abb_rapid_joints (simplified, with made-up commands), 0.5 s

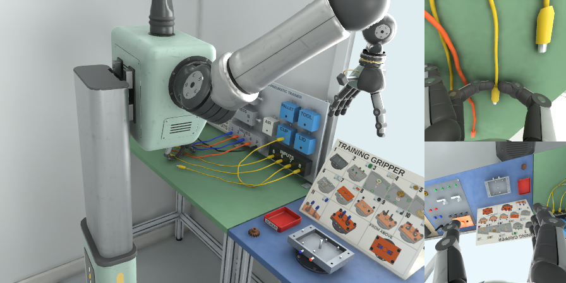R joints 151 43 -136 108 -80 39 50, 478 -313 1337, 0 0 -100, 0 100 0, 126, tips 0 -75 145, 23 74 147, 0 74 147, -23 74 147. L joints 74 78 -125 102 -41 -17 131, 331 497 860, 3 8 -100, -93 -37 -6, 5, tips 0 13 128, 23 -100 131, 0 -9 130, -23 -102 129. Torso joints 912. Base. Camera -353 -964 1707, 47 78 -42, 87 -49 6
T_ROB_R: MoveAbsJ [150.9,43.3,-136.3,107.9,-80.1,38.6,50.3], v10, fine, tool0;
T_ROB_R: g_MoveTo 126.1;
T_ROB_R: Set_thumb [0.0,-75.3,145.1];
T_ROB_R: Set_index [23.0,73.7,146.7];
T_ROB_R: Set_middle [0.0,73.7,146.7];
T_ROB_R: Set_ring [-23.0,73.7,146.7];
T_ROB_L: MoveAbsJ [74.3,77.6,-125.0,101.7,-40.5,-17.2,131.1], v10, fine, tool0;
T_ROB_L: g_MoveTo 5.0;
T_ROB_L: Set_thumb [0.0,13.4,127.7];
T_ROB_L: Set_index [23.0,-100.1,131.5];
T_ROB_L: Set_middle [0.0,-9.3,130.4];
T_ROB_L: Set_ring [-23.0,-102.3,129.1];
Set_torso [911.9];
Set_base [0.0,0.0,0.0];

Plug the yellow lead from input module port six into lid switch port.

T_ROB_R: MoveAbsJ [150.9,43.2,-136.2,107.8,-80.1,38.7,50.4], v10, fine, tool0;
T_ROB_R: Set_index [23.0,73.6,146.8];
T_ROB_R: Set_middle [0.0,73.6,146.8];
T_ROB_L: MoveAbsJ [73.8,77.2,-125.2,101.3,-39.8,-17.4,131.1], v10, fine, tool0;
T_ROB_L: g_MoveTo 0.0;
T_ROB_L: Set_thumb [0.0,-1.7,119.3];
T_ROB_L: Set_index [23.0,-91.4,138.7];
T_ROB_L: Set_middle [0.0,15.5,114.0];
T_ROB_L: Set_ring [-23.0,-93.2,137.1];
Set_base [0.1,0.0,0.0];
